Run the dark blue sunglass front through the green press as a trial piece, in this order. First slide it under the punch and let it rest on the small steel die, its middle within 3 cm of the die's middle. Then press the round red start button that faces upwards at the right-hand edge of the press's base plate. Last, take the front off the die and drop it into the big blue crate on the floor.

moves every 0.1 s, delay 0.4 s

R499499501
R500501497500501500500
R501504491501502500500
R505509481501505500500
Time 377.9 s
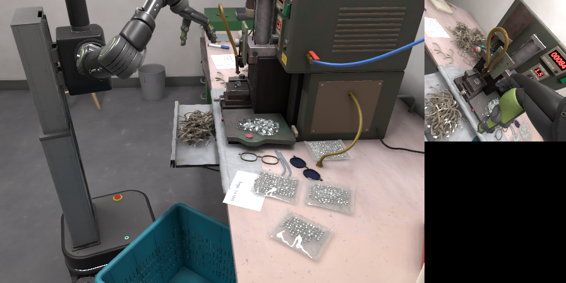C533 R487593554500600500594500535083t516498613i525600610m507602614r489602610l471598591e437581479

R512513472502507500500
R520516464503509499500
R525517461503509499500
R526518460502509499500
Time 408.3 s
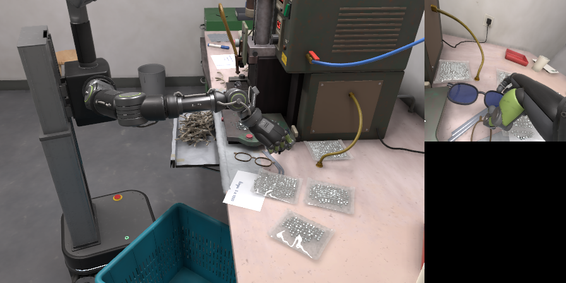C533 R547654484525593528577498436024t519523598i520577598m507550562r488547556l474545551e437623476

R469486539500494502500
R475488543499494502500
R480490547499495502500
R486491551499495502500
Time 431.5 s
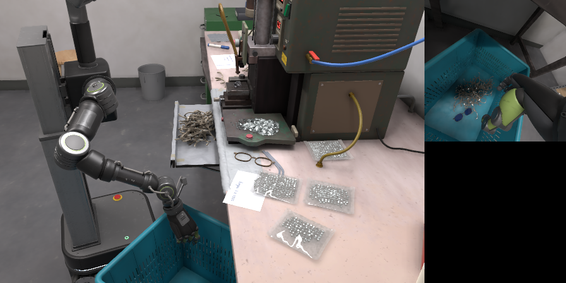C533 R475736465483595527571530437045t516509610i517591608m507550571r488546563l474544558e395648466

hold
hold
hold
hold
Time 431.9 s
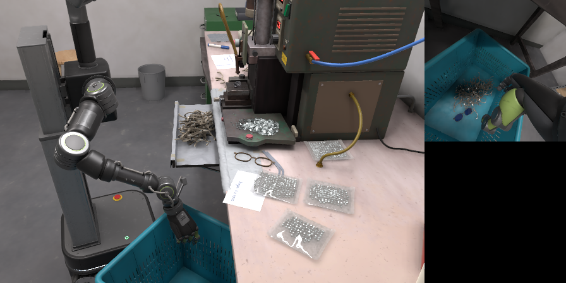C533 R475736465483595527571530437045t516509610i517591608m507550571r488546563l474544558e395648466

done
